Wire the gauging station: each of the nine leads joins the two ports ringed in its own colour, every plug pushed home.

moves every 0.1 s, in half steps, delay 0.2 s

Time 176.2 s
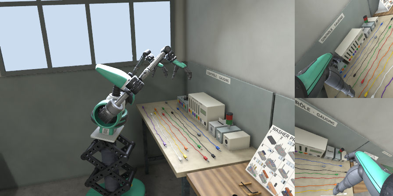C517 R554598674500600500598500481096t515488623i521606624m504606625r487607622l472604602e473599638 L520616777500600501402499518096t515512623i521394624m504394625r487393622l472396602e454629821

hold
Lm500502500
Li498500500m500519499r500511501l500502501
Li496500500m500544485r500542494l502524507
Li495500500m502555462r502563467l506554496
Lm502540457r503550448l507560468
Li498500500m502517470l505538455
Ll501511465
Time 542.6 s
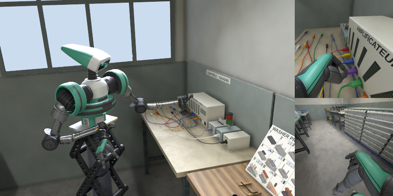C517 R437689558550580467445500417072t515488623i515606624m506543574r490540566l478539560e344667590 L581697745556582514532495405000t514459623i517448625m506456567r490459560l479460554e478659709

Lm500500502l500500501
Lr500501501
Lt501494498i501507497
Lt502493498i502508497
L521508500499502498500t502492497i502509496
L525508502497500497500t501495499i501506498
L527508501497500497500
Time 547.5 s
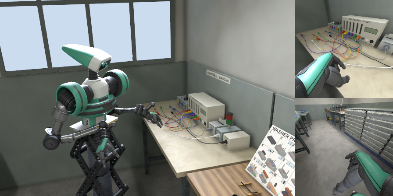C517 R437686558550580467445500417072t515488623i515606624m506543574r490540566l478539560e345668592 L514687674555581480469498405013t515473625i515434625m506457574r490460566l478461560e417664715

hold
hold
hold
B500500501
B500504507
B499511519
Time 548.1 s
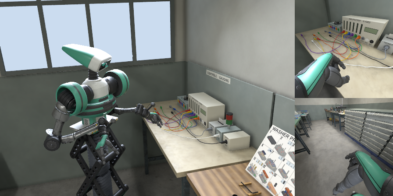C517 R437683558550580467445500417072t515488623i515606624m506543574r490540566l478539560e346669590 L514687674555581480469498405013t515473625i515434625m506457574r490460566l478461560e417664715

B498519533
B497527546
B496533558
B495538567
B495542574
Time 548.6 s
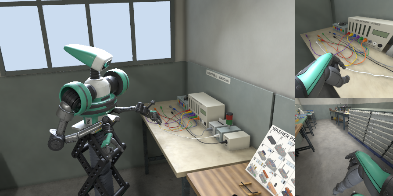C517 R449683569553580473454500411072t515488623i515606624m506543574r490540566l478539560e357669592 L513687693557581487479499402013t515473625i515434625m506457574r490460566l478461560e412664725

B495544577
B494544579
B494543577
B495541572
B496537565
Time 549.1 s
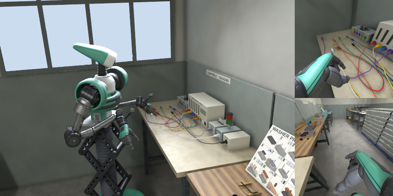C517 R474683604558580488479500402072t515488623i515606624m506543574r490540566l478539560e380669602 L503688741559581502506498400013t515473625i515434625m506457574r490460566l478461560e396664744

L499498498502500499500 B496532556
L499498496 B497525545
B498518532
B499509517
B501505509
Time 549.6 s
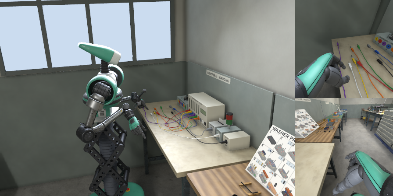C517 R486682635560580499500500400072t515488623i515606624m506543574r490540566l478539560e393669611 L486688774557581514526498404013t515473625i515434625m506457574r490460566l478461560e382664755

B504506512
B508513525
B512520540
B515527553
B517533563
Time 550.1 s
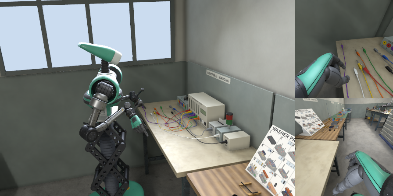C517 R491683643560580504507500400072t515488623i515606624m506543574r490540566l478539560e401668615 L481687782556580519533499406013t515473625i515434625m506457574r490460566l478461560e379664757

B519537571
B520539576
B520540578
B520540578
R498498501 L498500501 B519538575
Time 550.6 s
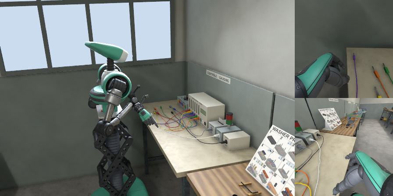C517 R507683682557580518530500405072t515488623i515606624m506543574r490540566l478539560e427669633 L464687815550581532555499416013t515473625i515434625m506457574r490460566l478461560e370664765

B518535569
B516531560
B514525550
B510518537
B507511523
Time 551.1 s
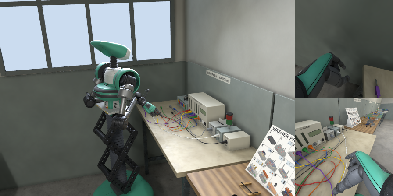C517 R512682720551580530551500414072t515488623i515606624m506543574r490540566l478539560e443669652 L440688840542581542572498431013t515473625i515434625m506457574r490460566l478461560e361664769

B503505510
hold
hold
hold
hold
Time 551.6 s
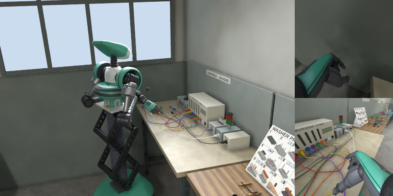C517 R512682733549580534558500418072t515488623i515606624m506543574r490540566l478539560e449669660 L431688847538581545578498437013t515473625i515434625m506457574r490460566l478461560e358664770

hold
hold
hold
R501500502
R506500513500498500500t500506502i500495502e490506519
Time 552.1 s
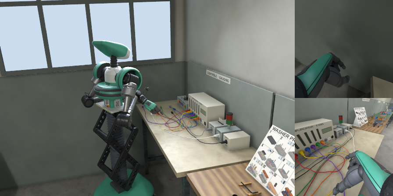C517 R512682733549580534558500418072t515488623i515606624m506543574r490540566l478539560e449669659 L431687847538581545578499437013t515473625i515434625m506457574r490460566l478461560e358664770

R512502529500496500500t500511502i500489502e493512532
R520504551502488499500t500511501i500489501
R526506570502478499500t500511500i500488500
R535508583502470499500t500509499i500490499
R539508591503466500500t500510500i500488500
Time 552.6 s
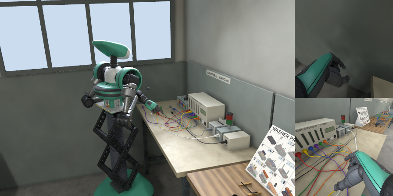C517 R515683740547580538562500422054t515499625i515594626m506543574r490540566l478539560e450672667 L431687847538581545578499437013t515473625i515434625m506457574r490460566l478461560e358664770

R540506595503464500500t500512500i500488500e565516539
R538506596502462499500t500512500i500488500e574512537
R541506597503462497500t500510500i500489500e567508537
R541508597504462499500t500509500i500495500e555504539
R540508598504464499500t500503500e559500541
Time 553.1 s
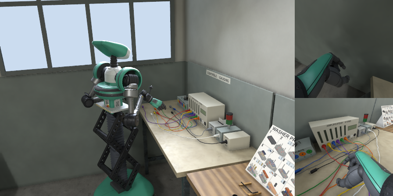C517 R524685765534579551583500444028t515516625i515575625m506543574r490540566l478539560e465676678 L431687846538581545578499437013t515473625i515434625m506457574r490460566l478461560e358664770

R540508595502464499500t501512497i501485496m500500499r500500499l500501499e569494541
R540508595502462499500t500501500i500498500m500501500r500500499e580488537
R541508597503462500500t500509499i500493499m500500499e575484538
R541508597504462499500t502524493i503480493m500500498r500500498l501500498e565482544
R541506597503464497500t499498501i499504501m500500501r500500501l501500501e557478551
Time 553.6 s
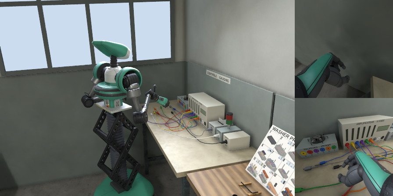C517 R534688790517578560596500474014t516526624i516565624m506544574r490540566l478539559e483674689 L431687847538581545578499437013t515473625i515434625m506457574r490460566l478461560e358664770

R541508597502464499500t499490502r500500501e559472552
R538510596503464500500e573460551
R536520591503466500500e564458550
R535528581502472499500e544462554
R522534565502482499500e518474551
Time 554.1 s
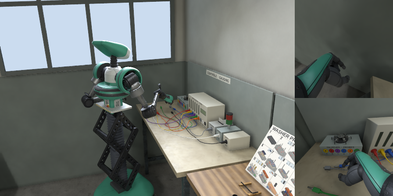C517 R544690816497577564600499506016t515525624i515569626m506544575r490540566l479539560e499666703 L431687847538581545578499437013t515473625i515434625m506457574r490460566l478461560e358664770

R511538546e503486543
R502536527
R499530514
hold
R498506501
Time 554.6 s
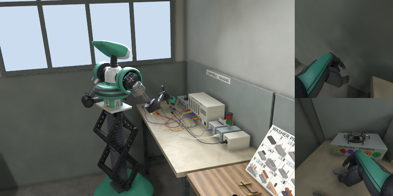C517 R548699829490577563599499516017t515524624i515569626m506544575r490540566l479539560e501662713 L431688847538581545578499437013t515473625i515434625m506457574r490460566l478461560e358664770

hold
hold
R504510505502500499500
R509522511504502499500
R510532515504502499500
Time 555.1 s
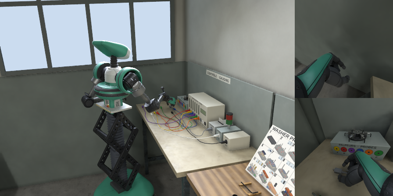C517 R548701830491576564599499516017t515524624i515569626m506544575r490540566l479539560e500662714 L431687847538581545578499437013t515473625i515434625m506457574r490460566l478461560e358664770

R506534516504502499500
R503528513
R499516508
R500510503
R498510501500500500500
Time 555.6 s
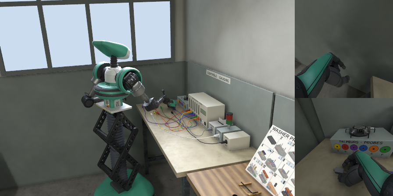C517 R549708833492575566599497515017t515524624i515569626m506544575r490540566l479539560e498661719 L431687846538581545578499437013t515473625i515434625m506457574r490460566l478461560e358664770

Rl499499500
hold
hold
R497506500501506502500
R496506498503510503500
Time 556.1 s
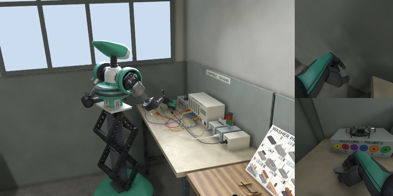C517 R549708833493575565599496515017t515524624i515569626m506544575r490540566l479538559e498661719 L431687846538581545578499437013t515473625i515434625m506457574r490460566l478461560e358664770

R496506498503508503500
hold
Rl500501500
hold
Rt500503500i500497500
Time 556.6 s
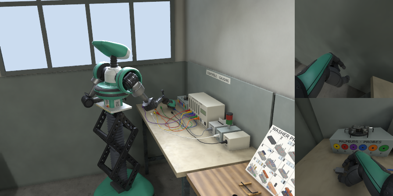C517 R549708833495575566599496511017t515524624i515569626m506544575r490540566l479539560e496661720 L431687846538581545578499437013t515473625i515434625m506457574r490460566l478461560e358664770

Rt500505500i500494500
Rt500505500
Rt500505500i500494500
Rt500504500i500494500
Rt500504500i501494500
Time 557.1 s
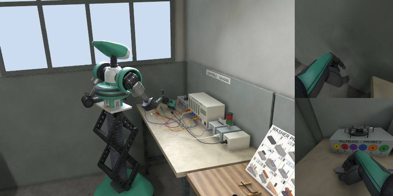C517 R549708833495575566599496511010t515529624i515564626m506544575r490540566l479539559e496661720 L431687846538581545578499437013t515473625i515434625m506457574r490460566l478461560e358664770

Rt500501499i500497499
Rt501508498i502491497m500500498r500500499l500500499
Rt501515495i502485494m500500497r500500497l500500497
Rt502520493i503483493m500500497
Rm500500497r500500497l500500497
